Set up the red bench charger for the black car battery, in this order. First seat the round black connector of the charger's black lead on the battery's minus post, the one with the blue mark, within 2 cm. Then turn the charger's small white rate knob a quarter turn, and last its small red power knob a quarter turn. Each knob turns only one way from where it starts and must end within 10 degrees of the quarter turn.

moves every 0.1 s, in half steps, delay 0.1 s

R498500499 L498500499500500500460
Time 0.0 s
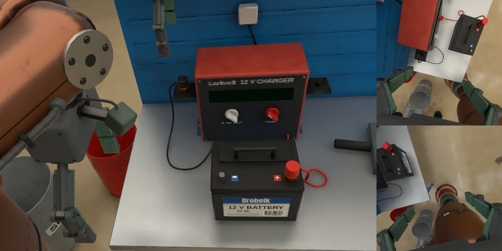C545 R461605320500600500493500400138e418557246 L480616438500600500493500400138e394576438

R496498492 L497504490500498497460
R492498480 L495512476500496493460
R483496456 L490532459503490485460
R473494428 L483554438505482476460
R463492404e463494407 L477582439506476467460
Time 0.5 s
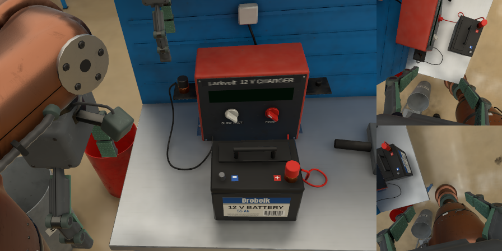C545 R460605317500600500493500400138e418557244 L479618435504600501496501400113e392577440

R455490388e453496394 L472606453507474463460
R454490386e448500394 L473618483506474460460
R455490391e451506400 L478618516506474460466e481736622
R461492403e456510414 L484614550505474459500e488758602
R470494422 L488606578505472459500
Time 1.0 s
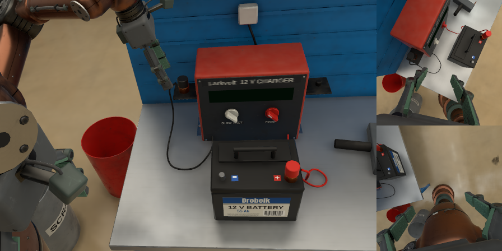C545 R452603298501600501493501400138e410556225 L474637431526596509513505401067e382601460

R476496441 L487600604506470457500e447726546
R484496464 L487592621508470459500e425702525
L487588631509468460500e414678507
L487580634509470460500e409662493
L490572623509472464500
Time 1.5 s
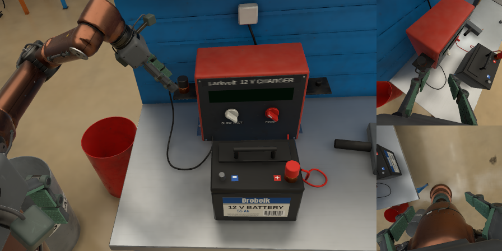C545 R449603289500600501493501400138e405558216 L473655450548586518532502405056e374644470

L491556602508478471500
R498500499 L493540574507484480500
L496522544507490487500
hold
hold
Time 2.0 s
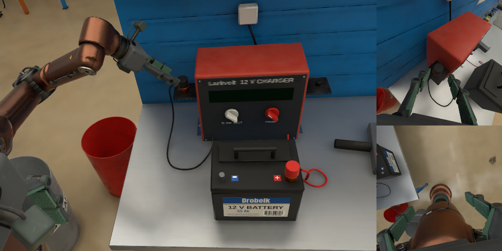C545 R449603289500600500493500400138e405558216 L471664466559576528543500410056e362664467

hold
hold
L506510505
L516522509
L528538515
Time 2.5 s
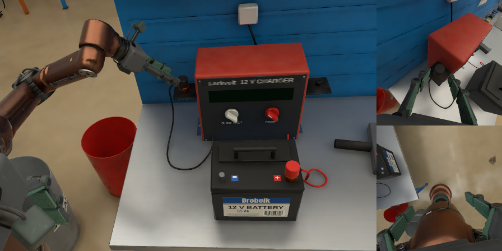C545 R449603289500600500493500400138e405558216 L472665466559575529544500410056e361665467

L539550521
L542552520
L538548520
L528536513
L520526510
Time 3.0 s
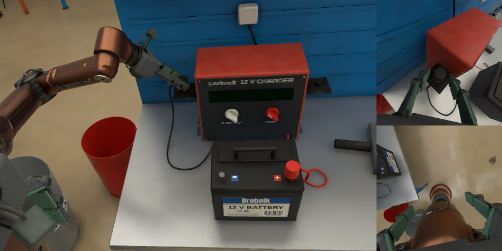C545 R449603289500600500493500400138e405558216 L478674470559576529544500410056e362666467

hold
hold
hold
L500500500500500500468
hold
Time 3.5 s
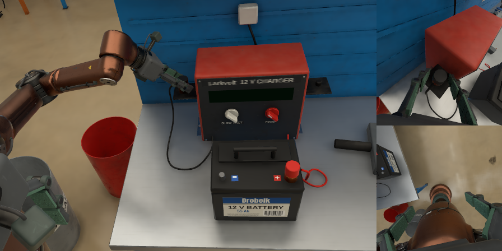C545 R449603289500600500493500400138e405558216 L480676471559575529544500410056e363667466

L500500500
hold
hold
hold
hold
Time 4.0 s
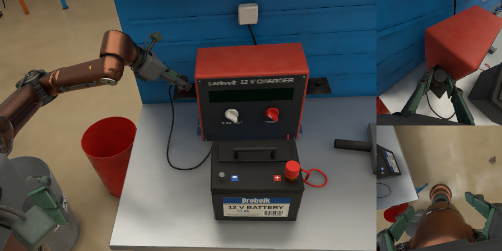C545 R449603289500600500493500400138e405558216 L480676471559575529544500410035e363667466

hold
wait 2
L500490500
L500478497
L499460492
L498446476
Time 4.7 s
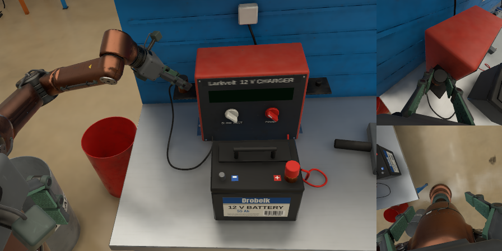C545 R449603289500600500493500400138e405558216 L481675471559576529544500410035e363667466

L494446444
L490454411
L492468381e527458510
L498480363
L514494355
